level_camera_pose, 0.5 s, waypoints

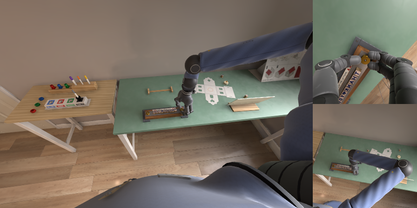R 179 669 477, 0 100 -1, 54 0 -84, 16, tips 0 -21 158, 15 16 160, -15 18 160. Base. Camera 1498, 0 78 62, 100 0 0
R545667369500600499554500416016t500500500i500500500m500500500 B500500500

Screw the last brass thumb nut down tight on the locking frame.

R545667369500600499463499407000t500501499m500499500
